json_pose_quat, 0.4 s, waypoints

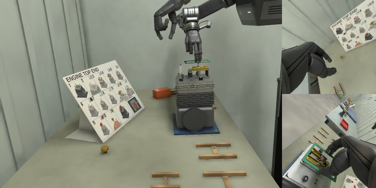R 329 65 1024, -1 2 -100, 1 100 2, 45, tips 12 8 104, 20 64 106, 5 66 106, -8 36 47, -18 35 43. L 453 271 1136, 0 0 -100, -100 0 0, 9, tips 13 -24 104, 13 -55 105, 5 -37 62, -8 -34 56, -18 -33 50. Base. Camera 451 1102 1184, 11 -96 -27, -99 -9 -8
{"right": {"position": [0.329, 0.065, 1.024], "rotation": [0.007, -0.004, -1.000, -0.011], "gripper": 0.045, "thumb": [0.012, 0.008, 0.104], "index": [0.020, 0.064, 0.106], "middle": [0.005, 0.066, 0.106], "ring": [-0.008, 0.036, 0.047], "little": [-0.018, 0.035, 0.043]}, "left": {"position": [0.453, 0.271, 1.136], "rotation": [0.001, -0.706, 0.708, -0.002], "gripper": 0.009, "thumb": [0.013, -0.024, 0.104], "index": [0.013, -0.055, 0.105], "middle": [0.005, -0.037, 0.062], "ring": [-0.008, -0.034, 0.056], "little": [-0.018, -0.033, 0.050]}, "base": [0.000, 0.000, 0.000]}

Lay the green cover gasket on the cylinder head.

{"right": {"position": [0.326, 0.071, 1.001], "rotation": [0.010, -0.013, -1.000, -0.010], "gripper": 0.030, "thumb": [0.013, 0.022, 0.103], "index": [0.019, 0.058, 0.105], "middle": [0.005, 0.059, 0.104]}, "left": {"position": [0.453, 0.270, 1.136], "thumb": [0.013, -0.025, 0.104], "index": [0.013, -0.054, 0.105]}, "base": [0.000, 0.001, -0.001]}
